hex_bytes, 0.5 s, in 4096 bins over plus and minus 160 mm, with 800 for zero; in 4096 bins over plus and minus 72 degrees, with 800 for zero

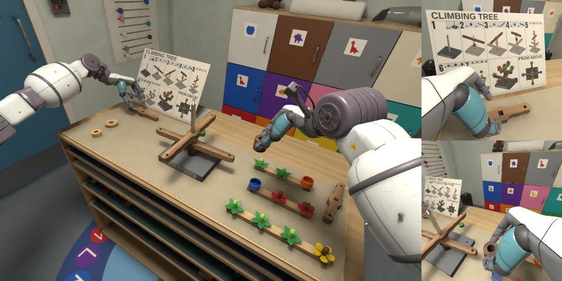R 172 344 485, -49 85 20, 39 1 92, 19, tips 22 30 153, 23 83 154, 9 55 79. L -335 499 962, 46 85 -27, -50 -1 -86, 32, tips 21 -22 153, 22 -95 155, 9 -54 92. Base. Camera 572, 4 59 80, 100 -7 0

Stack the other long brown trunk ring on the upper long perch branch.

D9197F8888137F67F2F76800800800800800800800800800800800800800800800BAC800800800800800800800800800800800800
